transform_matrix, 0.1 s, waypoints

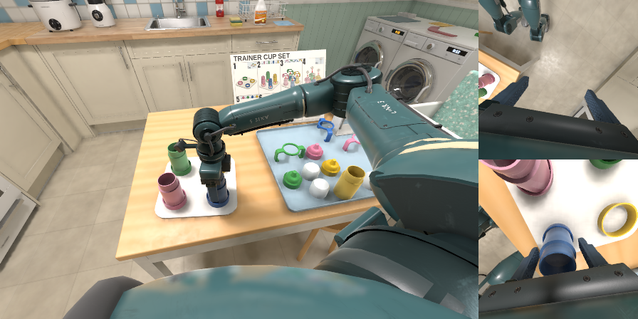R 427 -168 70, -1 0 -100, 83 -56 -1, 76. L 262 361 372, 0 0 -100, 0 100 0, 110. Base. Head -32 45. Camera 98 -43 524, 60 -37 -71, -53 -85 0
right matrix: 0.564 0.826 -0.012 0.427 0.826 -0.564 -0.002 -0.168 -0.008 -0.009 -1.000 0.070; gripper: 0.076
left matrix: -1.000 0.000 0.000 0.262 0.000 1.000 0.000 0.361 0.000 0.000 -1.000 0.372; gripper: 0.110
base: 0.000 0.000 0.000
head: -0.554 0.787

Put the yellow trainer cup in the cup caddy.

right matrix: 0.564 0.826 -0.013 0.426 0.826 -0.564 0.001 -0.171 -0.007 -0.012 -1.000 0.128
left matrix: -1.000 0.000 0.000 0.263 0.000 1.000 0.000 0.360 0.000 0.000 -1.000 0.372
head: -0.549 0.786
